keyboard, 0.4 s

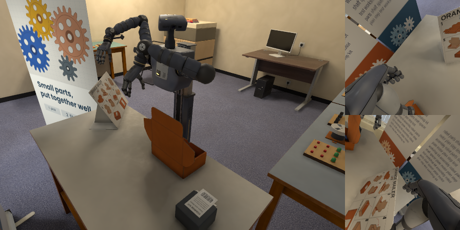R -459 391 1451, -3 99 -14, -22 -14 -97, 96, tips 15 -12 123, 21 106 124, 4 106 126, -12 107 121, -28 101 104. L -181 412 986, 21 97 12, 86 -24 45, 71, tips 15 -3 124, 21 -90 125, 4 -90 125, -13 -91 122, -28 -92 108. Base. Camera 1559, 1 49 87, 100 -3 0

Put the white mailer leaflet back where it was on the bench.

L> a93 r2 w7 i2 q8 l3
